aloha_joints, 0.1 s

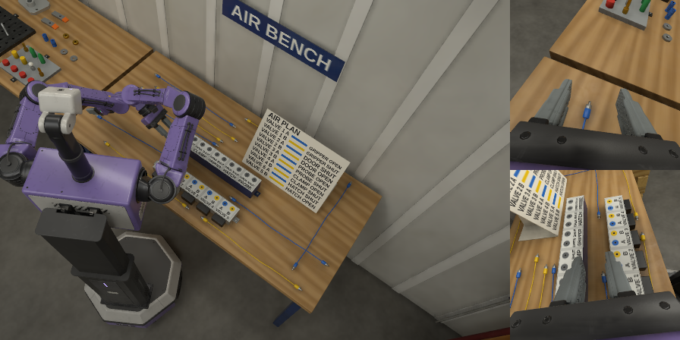R joints 123 14 48 101 -3 -142 57, 393 -199 230, -35 -73 -59, -90 44 -1, 30. L joints 99 9 50 81 -69 -118 6, 570 194 105, 27 75 -60, 95 -31 5, 64. Torso joints 821. Base. Camera -515 -476 1657, 48 -5 -87, 9 -99 11
[1.736, 0.165, 0.880, 1.415, -1.201, -2.052, 0.102, 0.68, 2.153, 0.247, 0.833, 1.768, -0.055, -2.474, 0.987, 0.32, 0.821, 0.000, 0.000, 0.000]

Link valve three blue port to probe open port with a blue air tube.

[1.661, 0.152, 0.860, 1.398, -1.329, -2.000, 0.022, 0.68, 2.127, 0.223, 0.816, 1.760, -0.087, -2.452, 0.949, 0.32, 0.821, 0.000, 0.000, 0.000]
